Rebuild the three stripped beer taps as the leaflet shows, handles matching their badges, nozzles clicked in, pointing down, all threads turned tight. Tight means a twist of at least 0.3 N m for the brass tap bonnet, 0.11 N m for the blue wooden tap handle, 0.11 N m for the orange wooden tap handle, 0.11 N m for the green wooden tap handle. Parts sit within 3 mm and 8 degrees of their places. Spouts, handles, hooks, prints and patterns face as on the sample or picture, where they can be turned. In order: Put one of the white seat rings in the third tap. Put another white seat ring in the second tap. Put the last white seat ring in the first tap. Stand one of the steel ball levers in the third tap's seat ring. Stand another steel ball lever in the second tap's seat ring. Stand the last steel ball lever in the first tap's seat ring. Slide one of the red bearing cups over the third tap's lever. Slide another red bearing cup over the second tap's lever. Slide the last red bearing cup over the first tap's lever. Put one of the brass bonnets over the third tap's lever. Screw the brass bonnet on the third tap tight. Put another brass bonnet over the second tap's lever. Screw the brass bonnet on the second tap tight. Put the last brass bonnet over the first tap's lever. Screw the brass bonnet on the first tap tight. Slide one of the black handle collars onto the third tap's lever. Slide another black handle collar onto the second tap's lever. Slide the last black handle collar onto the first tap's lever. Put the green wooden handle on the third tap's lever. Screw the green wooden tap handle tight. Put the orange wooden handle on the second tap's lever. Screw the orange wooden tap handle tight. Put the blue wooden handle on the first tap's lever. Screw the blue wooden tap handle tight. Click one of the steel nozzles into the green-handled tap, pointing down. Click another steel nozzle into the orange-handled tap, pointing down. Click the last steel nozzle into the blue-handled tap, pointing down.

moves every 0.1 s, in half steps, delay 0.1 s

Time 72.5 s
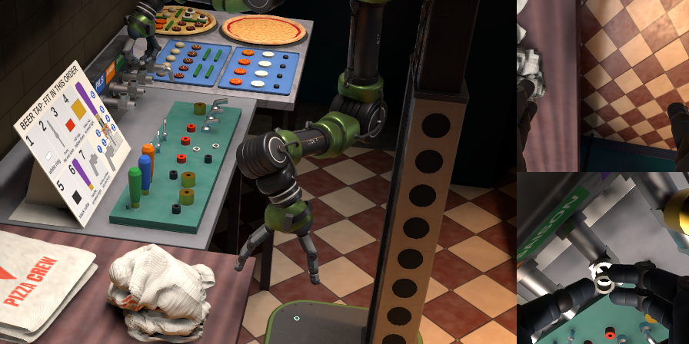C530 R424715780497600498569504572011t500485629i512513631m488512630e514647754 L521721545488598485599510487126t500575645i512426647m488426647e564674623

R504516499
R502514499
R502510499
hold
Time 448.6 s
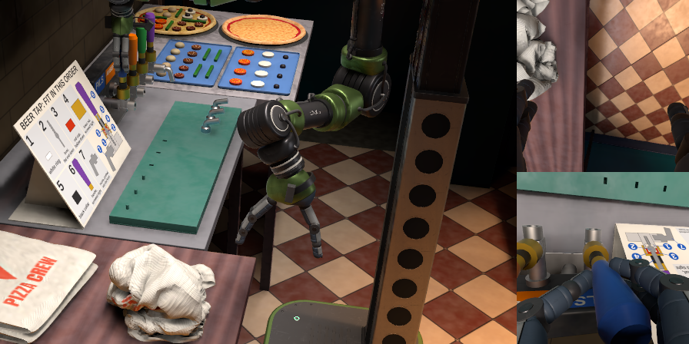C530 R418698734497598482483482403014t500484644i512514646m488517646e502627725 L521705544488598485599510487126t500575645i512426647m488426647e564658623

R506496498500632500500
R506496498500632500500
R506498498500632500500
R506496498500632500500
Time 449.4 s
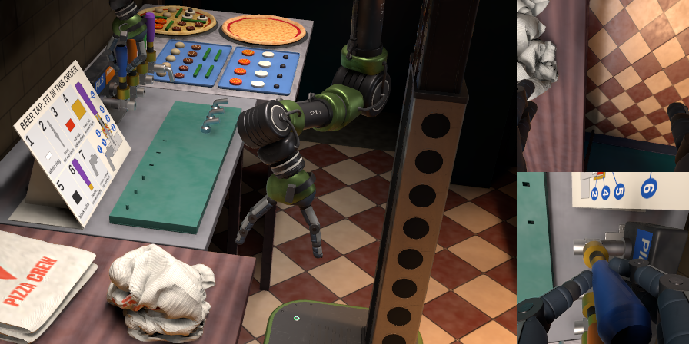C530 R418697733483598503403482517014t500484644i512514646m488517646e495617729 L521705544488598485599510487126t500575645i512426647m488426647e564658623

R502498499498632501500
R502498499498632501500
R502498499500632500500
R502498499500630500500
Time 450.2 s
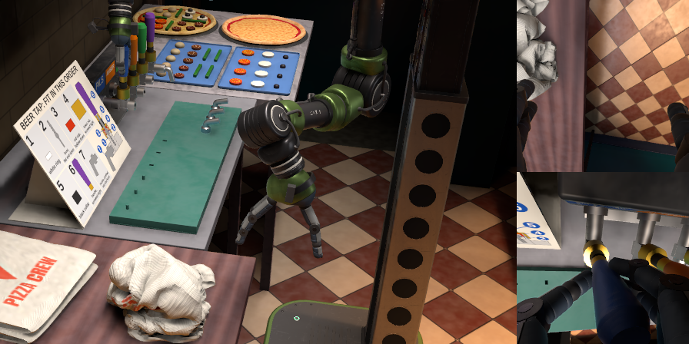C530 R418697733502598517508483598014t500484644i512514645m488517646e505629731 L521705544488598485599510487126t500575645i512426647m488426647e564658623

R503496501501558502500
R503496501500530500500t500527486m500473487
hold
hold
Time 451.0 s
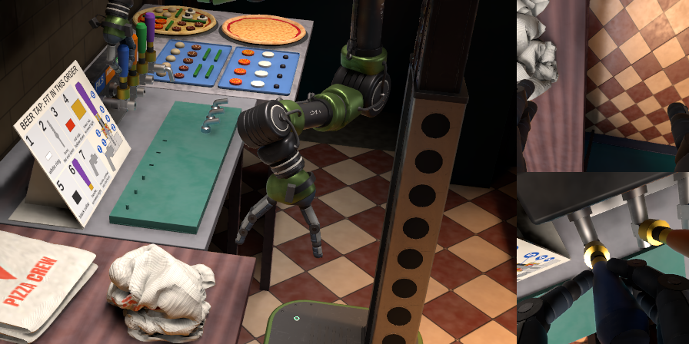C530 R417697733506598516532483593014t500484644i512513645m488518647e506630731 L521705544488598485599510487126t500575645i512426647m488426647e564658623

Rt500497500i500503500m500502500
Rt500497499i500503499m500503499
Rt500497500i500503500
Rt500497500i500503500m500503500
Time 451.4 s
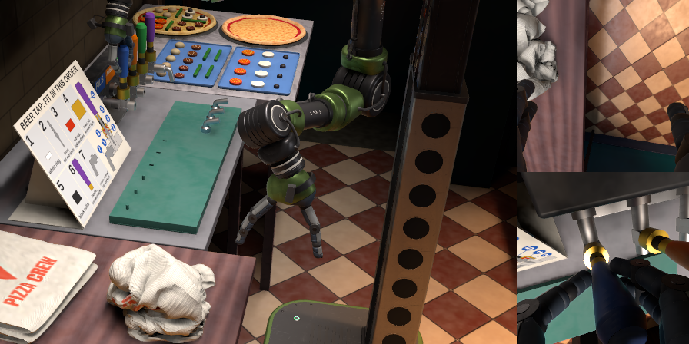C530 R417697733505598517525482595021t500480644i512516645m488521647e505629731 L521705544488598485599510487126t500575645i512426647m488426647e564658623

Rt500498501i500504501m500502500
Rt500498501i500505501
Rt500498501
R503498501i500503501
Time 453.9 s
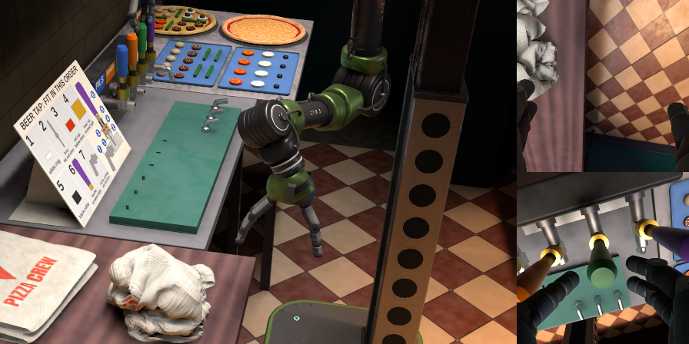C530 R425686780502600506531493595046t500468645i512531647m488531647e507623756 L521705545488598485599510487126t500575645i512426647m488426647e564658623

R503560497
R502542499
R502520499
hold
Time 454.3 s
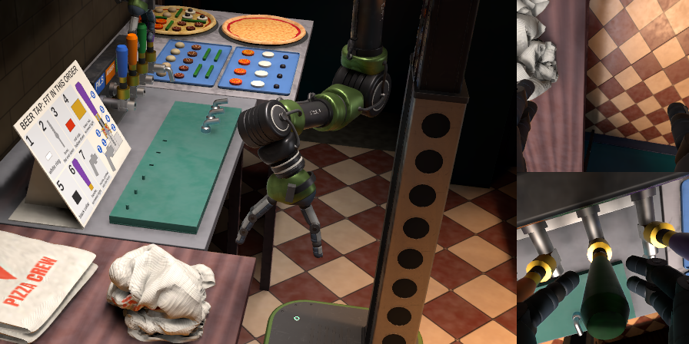C530 R425697780502600507532493595046t500468645i512531647m488531647e505621756 L521705545488598485599510487126t500575645i512426647m488426647e564658623

R504500499
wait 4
R501498497
hold
hold
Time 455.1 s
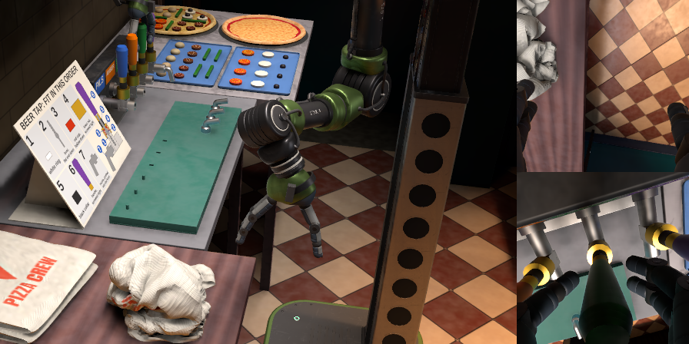C530 R425697780502600507532493595046t500468645i512531647m488531647e505621756 L521705545488598485599510487126t500575645i512426647m488426647e564658623

hold
Rt500504500i500496500m500495500
Rt500505500i500495500
Ri500495500m500495500
Rt500505500i500495500m500494500
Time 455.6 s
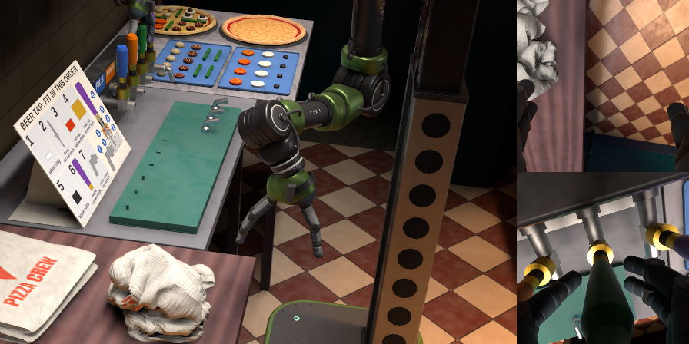C530 R425697780502600507532493595038t500472645i512527647m488527647e505621756 L521705545488598485599510487126t500575645i512426647m488426647e564658623

Rt500505500i500495500m500495500
Ri500495500m500494500
Rt500504500i500495500m500494500
Rt500504500i500495500m500494500
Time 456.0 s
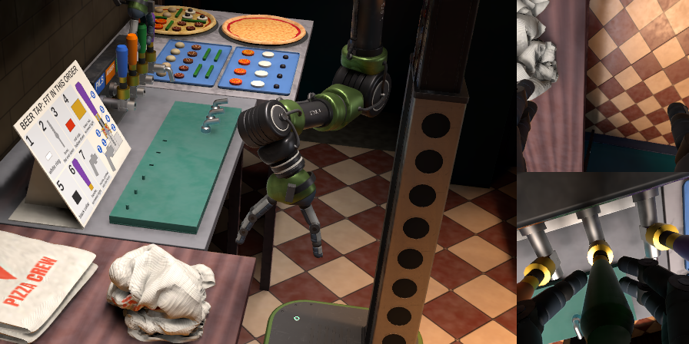C530 R425697780502600507532493595028t500476645i512522647m488521647e505621756 L521705545488598485599510487126t500575645i512426647m488426647e564658623

Rt500504500i500495500m500494500
Rt500504500i500495500m500494500
Rt500504500i500495500m500494500
Rt500499500i500495500m500499499
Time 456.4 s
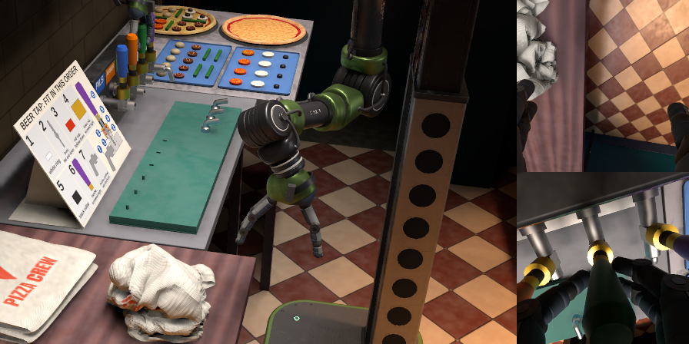C530 R425697780502600507532493595019t500480646i512516647m488516647e505621756 L521705545488598485599510487126t500575645i512426647m488426647e564658623

Rt500499500i500495500m500500499
Rt500507498i500496499m500493498
Rt500520492i500489495m500485495
Rt500525489i500485493m500481493
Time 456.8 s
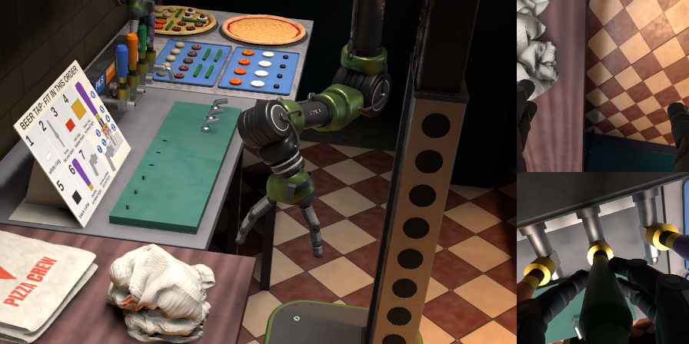C530 R425697780502600507532493595016t500481645i512514647m488514647e505621756 L521705545488598485599510487126t500575645i512426647m488426647e564658623

Rt500522490i500484493
Ri500484493m500481492
hold
hold
R503496497500502500500
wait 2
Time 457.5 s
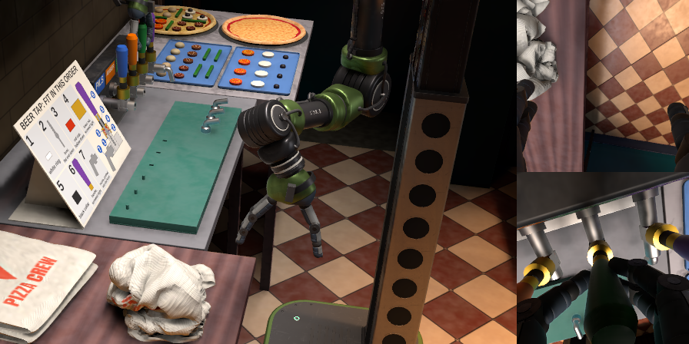C530 R425697780502600507532493594015t500482644i512514646m488514647e505622756 L521705545488598485599510487126t500575645i512426647m488426647e564658623

R504498499500502500500
R504498499500504500500
hold
hold
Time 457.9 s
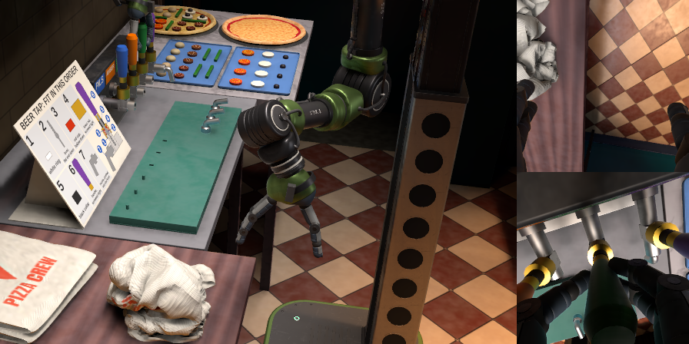C530 R425698780503600507534493594015t500482644i512514646m488514647e506622756 L521705545488598485599510487126t500575645i512426647m488426647e564658623

R502496499
hold
hold
hold
R502498499500528500500
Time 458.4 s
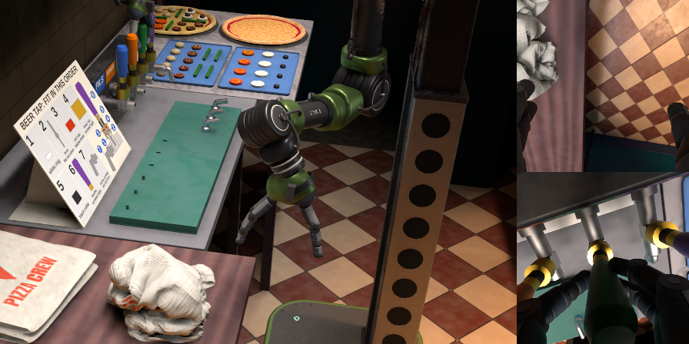C530 R425697780503600507534493594015t500482644i512514646m488514647e506622756 L521705545488598485599510487126t500575645i512426647m488426647e564658623

R502498499500552500500
R503498497498550501500
R503496497t500522490i500483492m500480491
Rt500525489i500480491m500477490
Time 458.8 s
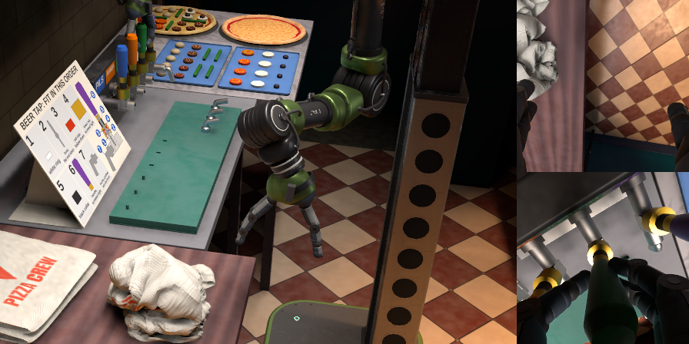C530 R425697780504600506556493583014t500482644i512514646m488514647e509627754 L521705545488598485599510487126t500575645i512426647m488426647e564658623

Rt500527486i500478489m500475488
Rt500528485i500477488
hold
Rm500474488
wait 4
R502496499501518502500
R502496499501530502500
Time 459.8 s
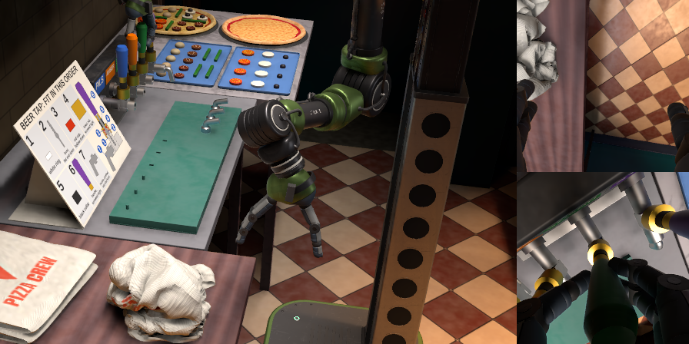C530 R425697780504600505556493583014t500483644i512514646m488514647e510627754 L521705545488598485599510487126t500575645i512426647m488426647e564658623

R501496497501530502500
hold
hold
R501496497500502500500t500527486i500478489m500473486
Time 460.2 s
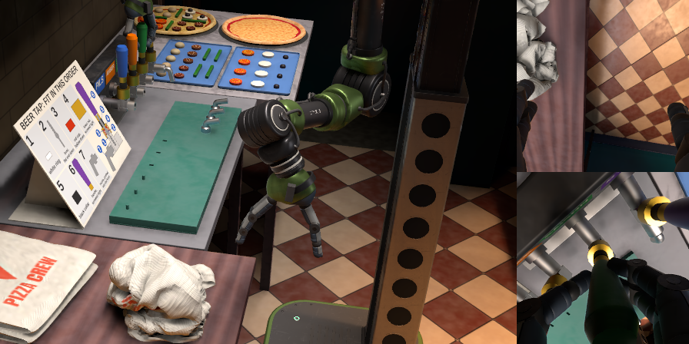C530 R425697780504600505567493574013t500483644i512512646m488515647e512630753 L521705545488598485599510487126t500575645i512426647m488426647e564658623

hold
hold
R501496497500516500500
R501496497500530500500
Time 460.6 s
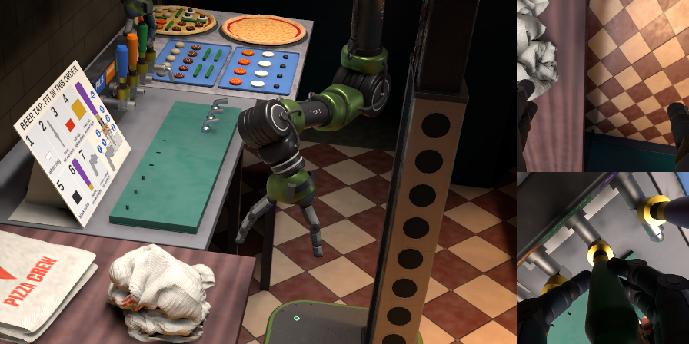C530 R425697780505600505567493574013t500483644i512512646m488515647e511629753 L521705545488598485599510487126t500575645i512426647m488426647e564658623

R501496497500528500500
R503496497
R503496497501506502500i500482491m500470485
hold
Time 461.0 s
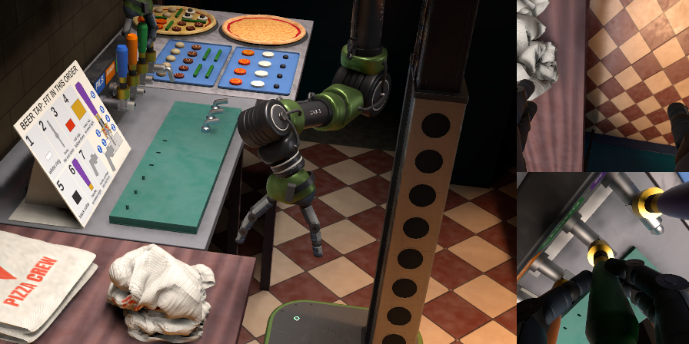C530 R424697780506600504576493564013t500483644i512510645m488516647e513631752 L521705545488598485599510487126t500575645i512426647m488426647e564658623

hold
R502496499500484500500t500521491i500486494m500477490
R500496500500470500500t500507497i500495498m500492497
R500496500500472500500t500499500i500501500m500501500
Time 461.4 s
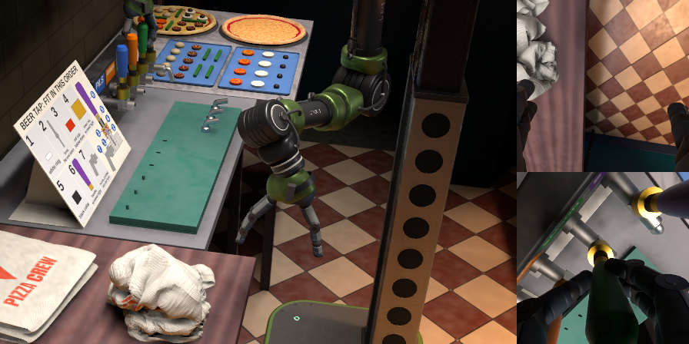C530 R424697780505600505574493567013t500483644i512511645m488516647e512630753 L521705545488598485599510487126t500575645i512426647m488426647e564658623

Rt500498500i500502500m500502500
R502496499t500497500i500503500m500503500
Rt500496500i500504500m500503500
R504496499t500494500i500510500m500506499
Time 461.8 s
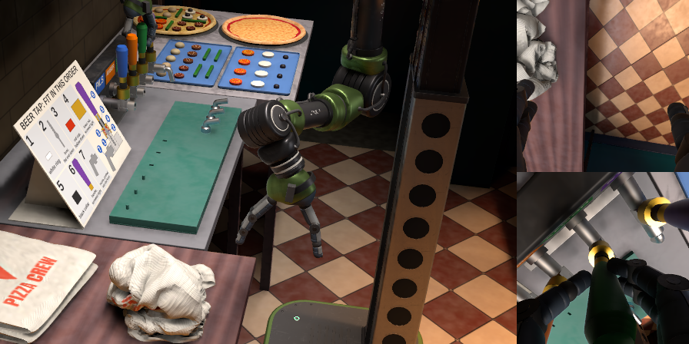C530 R424697780505600505567493574019t500480644i512513646m488520648e511629753 L521705545488598485599510487126t500575645i512426647m488426647e564658623

Rt500496501i500509501m500504499
Rt500499501m500502499
Rt500500501
hold
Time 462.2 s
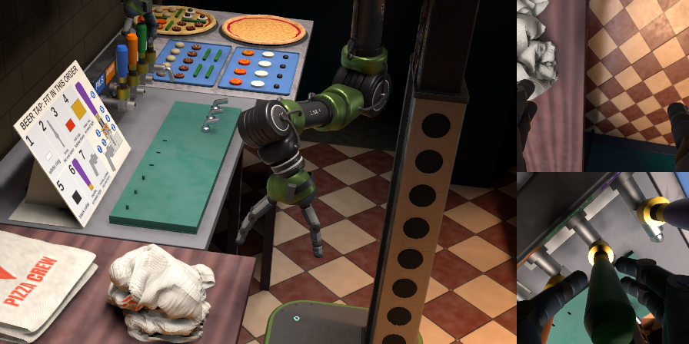C530 R424697780505600505567493574030t500476645i512522647m488523647e511629753 L521705545488598485599510487126t500575645i512426647m488426647e564658623

R503500501
hold
hold
hold
R504486499t500496500i500505500m500504500
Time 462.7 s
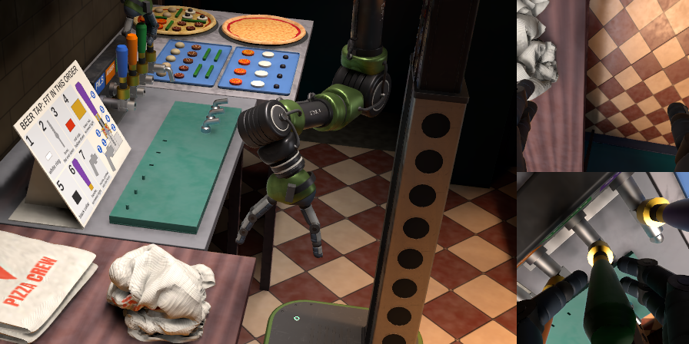C530 R424697781505600505567493574030t500476645i512522647m488523647e511629753 L521705545488598485599510487126t500575645i512426647m488426647e564658623

R504470499t500495500
R502442499i500505500m500504500
R502418499
R502406499
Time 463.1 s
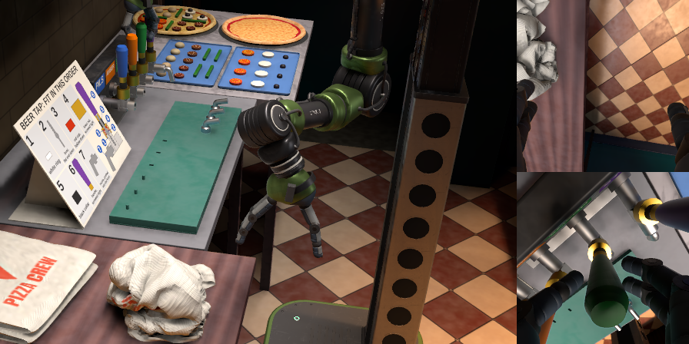C530 R424689781504600505567493574039t500471645i512527647m488527647e512630753 L521705545488598485599510487126t500575645i512426647m488426647e564658623

R504412499
R506432498500498500500
R510452499
R528480497499492498500
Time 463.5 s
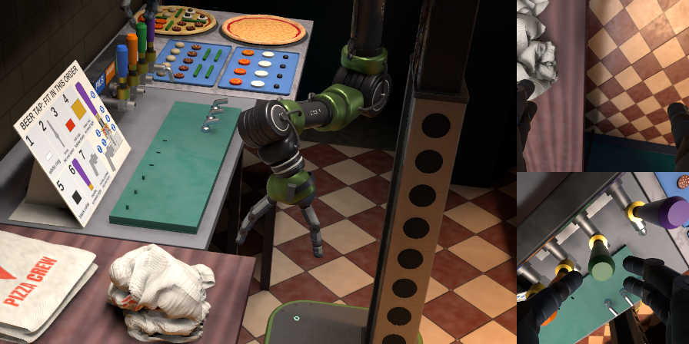C530 R425677781504600505566493575040t500471645i512528647m488528647e512630753 L521705545488598485599510487126t500575645i512426647m488426647e564658623

R551506494497486497500
R577532492495478497500
R597550489494472496500
R609562487494468496500
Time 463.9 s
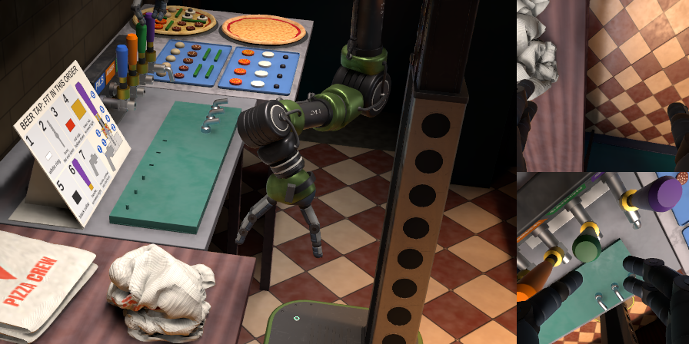C530 R436680779505600504558494582040t500471645i512528647m488528647e519636752 L521705545488598485599510487126t500575645i512426647m488426647e564658623

R613570486494466496500
R611574487494468496500
R609576487492468496500
R606578489494468496500
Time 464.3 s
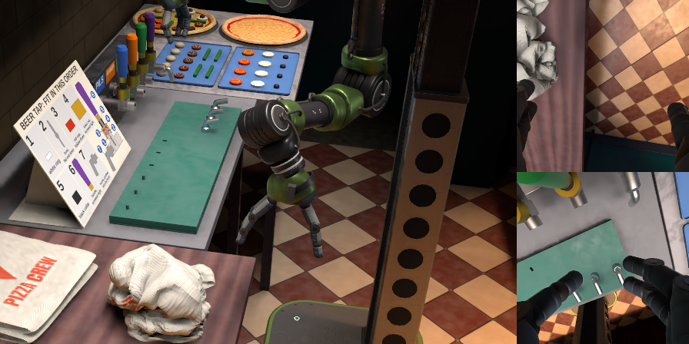C530 R455693777507600502540496591040t500471645i512528647m488528647e532645748 L521705545488598485599510487126t500575645i512426647m488426647e564658623

R606580489494470496500
R601584488494470496500
R595582488494474496500
R578576489494476496500
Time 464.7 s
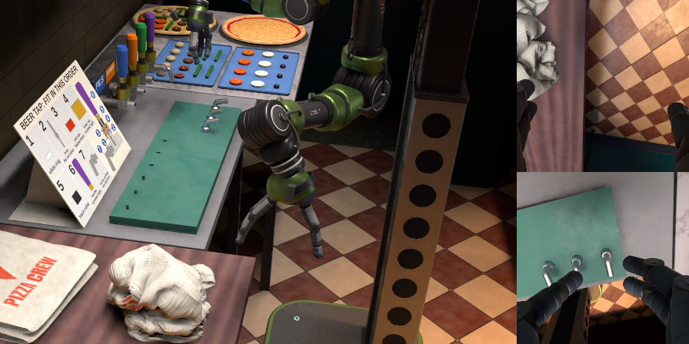C530 R472707775509600499523499597040t500471645i512528647m488528647e543651744 L521705545488598485599510487126t500575645i512426647m488426647e564658622

R563564492497482497500
R541550495
R522534497499494498500
R510518499
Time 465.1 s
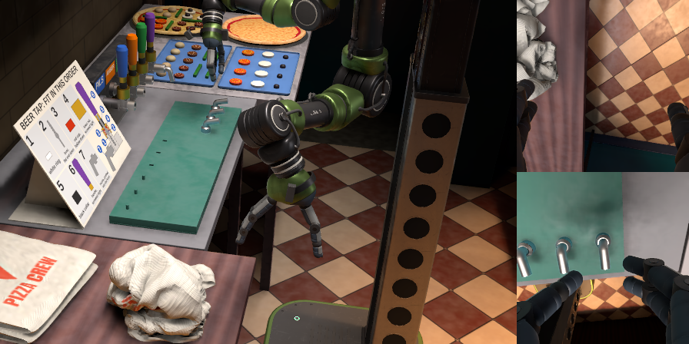C530 R481717774510599499515500599040t500471645i512528647m488528647e547653742 L521705545488598485599510487126t500575645i512426647m488426647e564658622

hold
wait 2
R502500499
R502510499e500510500 L502510499e500510500
R502526499e500526500 L502526499e500526500
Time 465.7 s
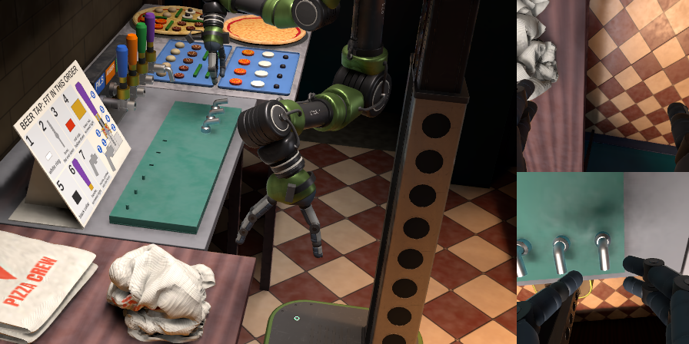C530 R481718774511599499514500599040t500471645i512528647m488528647e547653742 L521705545488598485599510487126t500575645i512426647m488426647e564658622

R502544499e500542500 L502546499e500542500
R502554499e500550500 L502556499e500550500
R502558499e498552501 L502560499e500552500
R502552499e500552500 L502552499e500552500
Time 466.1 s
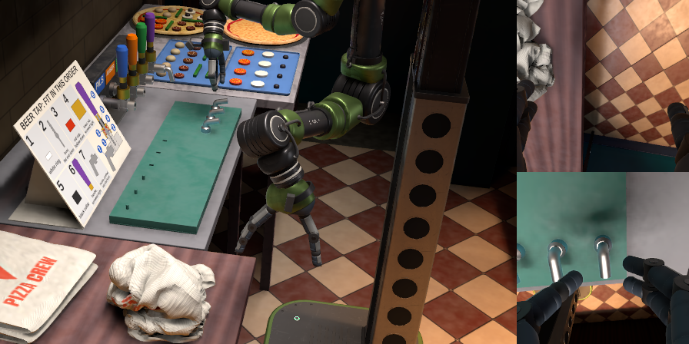C530 R481726774511599499515500599040t500471645i512528647m488528647e547661742 L521713545488598485599510487126t500575645i512426647m488426647e564666623

R502536499e500548500 L502538499e500548500
hold
hold
hold
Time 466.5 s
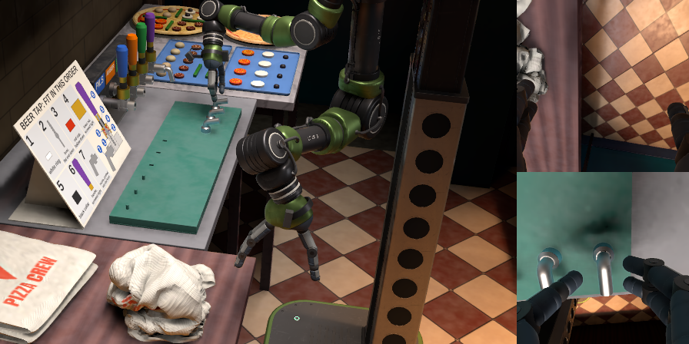C530 R481732774511599499514500599040t500471645i512528647m488528647e547667742 L521719545488598485599510487126t500575645i512426647m488426647e564672622

hold
hold
R498510501t500502500i500497500m500498500
R498522501501500502500t500505499i500496499m500496499
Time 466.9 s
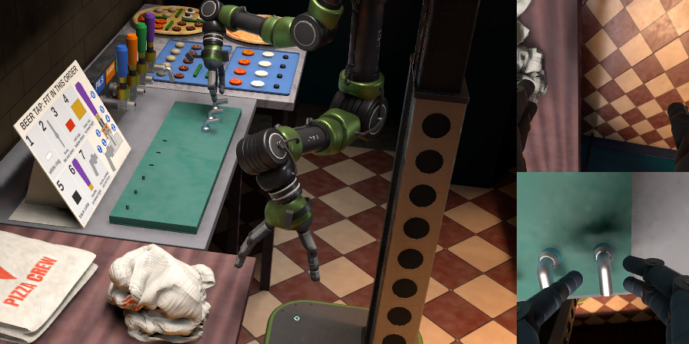C530 R481732774511599499514500599039t500471645i512528647m488527647e547667742 L521719545488598485599510487126t500575645i512426647m488426647e564672622

R498534501t500502500i500498500m500498500
R500540500t500507499i500495499m500494499
R500540500t500499500i500500501m500500501
R502536499m500501500
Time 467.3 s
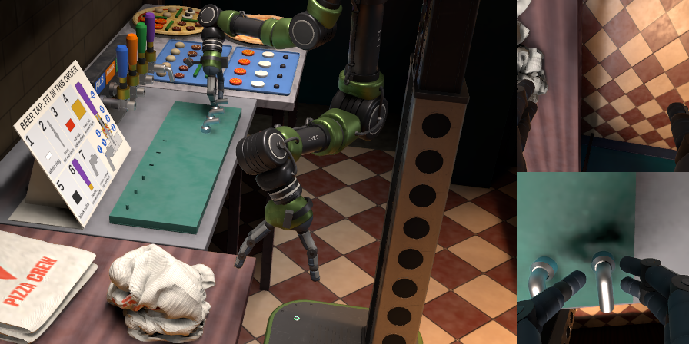C530 R480739774510599499515500599030t500476645i512524646m488523646e546666743 L521719545488598485599510487126t500575645i512426647m488426647e564672622

R502528499i500502500
R502518499i500501500
hold
R502502499
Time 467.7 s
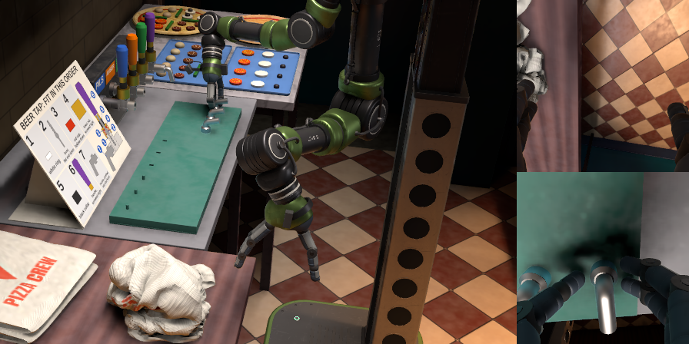C530 R480743774510599499515500599035t500473645i512525646m488525646e545666743 L521719545488598485599510487126t500575645i512426647m488426647e564672622

hold
hold
Rt500504500i500495500m500495500
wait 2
Rt500504500i500495500m500495500
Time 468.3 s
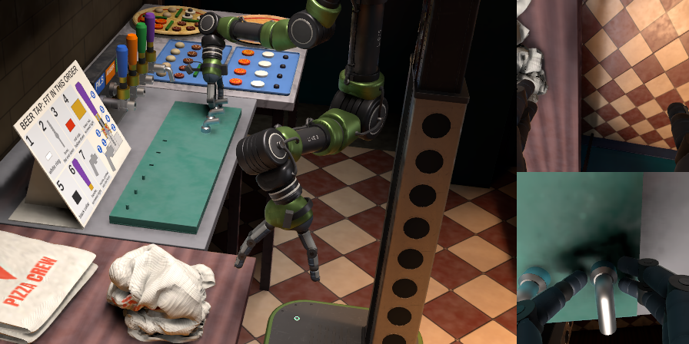C530 R480743774510600499515499599028t500477645i512522646m488521646e545666743 L521719545488598485599510487126t500575645i512426647m488426647e564672622

Ri500496500m500495500
Rt500504500i500496500
Rt500499500i500496500m500495500
Ri500496500m500501500
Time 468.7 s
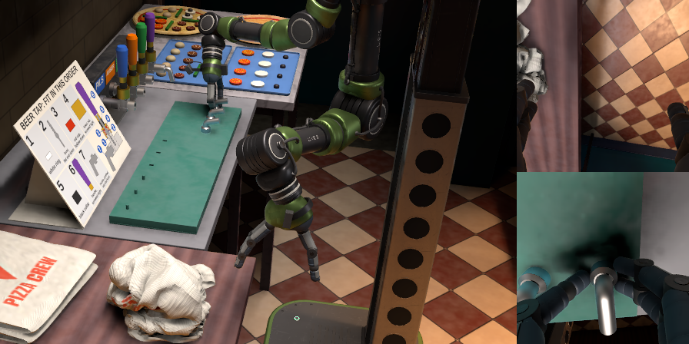C530 R480743774510600499514499599022t500479645i512518646m488518647e545666743 L521719545488598485599510487126t500575645i512426647m488426647e564672622

Ri500496500
Ri500496500
Ri500501500m500499500
Rt500512496i500492497m500489497
Rt500524490i500483493m500480492
Rt500530485i500476489m500475489
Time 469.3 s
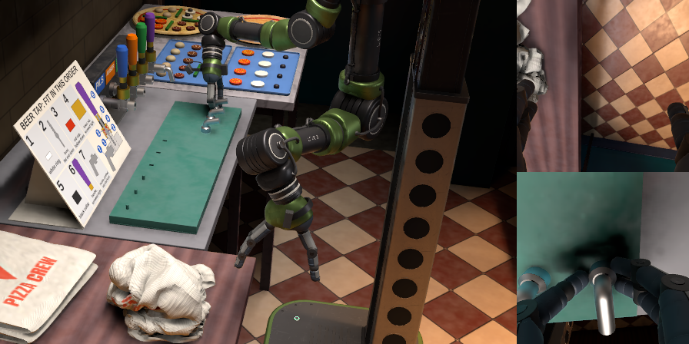C530 R480743774510600499514500599019t500480644i512515646m488517646e545666743 L521719545488598485599510487126t500575645i512426647m488426647e564672622

R502492499m500476489
R502480499m500475488
R500464500499500504500t500524489i500479491m500477490
R497450499501500510500t500519492i500483493m500481492
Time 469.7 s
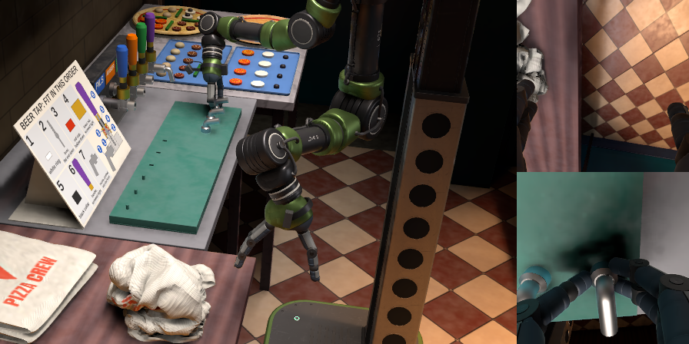C530 R480741774510600499514500599016t500482643i512514645m488516646e546666743 L521719545488598485599510487126t500575645i512426647m488426647e564672622

R491448499503500522500t500518493i500484494m500482493
R487456498504500532500
R484466501507502540500t500520492i500483493m500481492
R481476500509502546500t500523489i500481491m500478490
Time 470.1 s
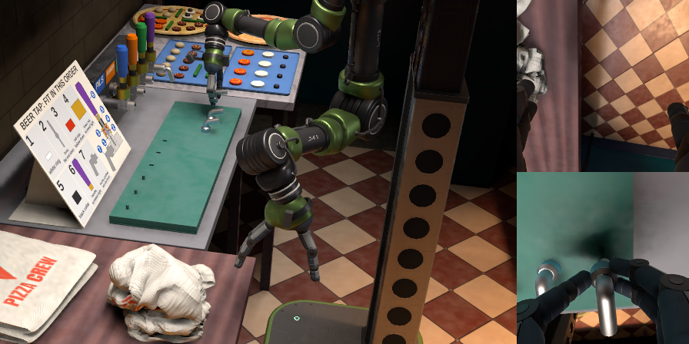C530 R478733774496600501515500599017t500481644i512514646m488516646e552669739 L521719545488598485599510487126t500575645i512426647m488426647e564672622

R479482501509502547500t500526488i500478490m500476489
R479486501507500548500t500527486i500477489m500475488
R477488501507500546500
R477490501507500546500
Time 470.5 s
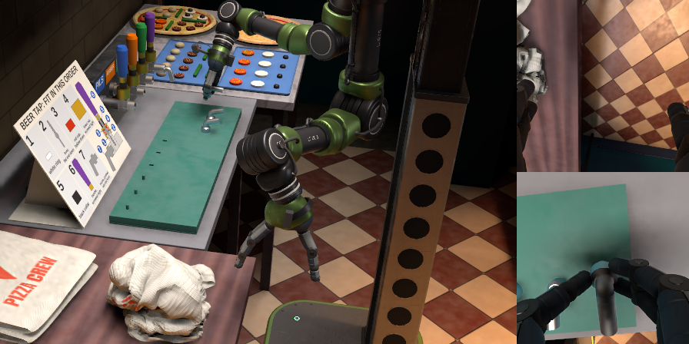C530 R474730775469595505515499599016t500482643i512514646m488516646e561671733 L521719545488598485599510487126t500575645i512426647m488426647e564672622

R477490501509502547500
R477492501509502547500
R477494501509502547500
R475494502507500548500
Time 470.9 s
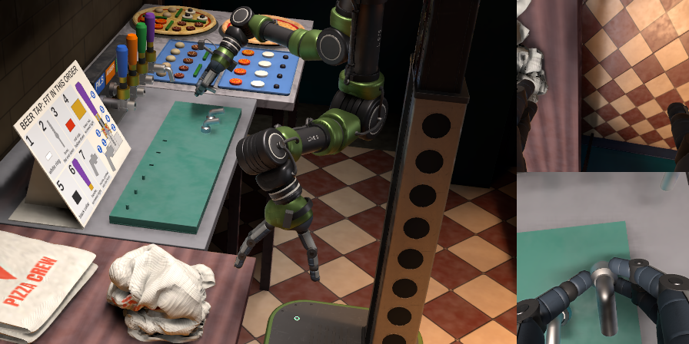C530 R469728775444582510516499599016t500482643i512514646m488516646e567672729 L521719545488598485599510487126t500575645i512426647m488426647e564672622

R473496500507500546500
R473496502507502546500
R472498503509502546500
R470498504509502547500
